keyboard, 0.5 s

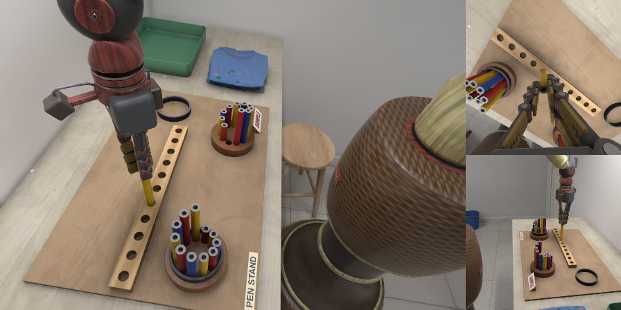R -122 397 304, 0 100 0, -56 0 83, 14. Camera 553, 8 75 65, 99 -10 0

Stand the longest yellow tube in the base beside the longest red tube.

> d38 r24 w41 e6 x4
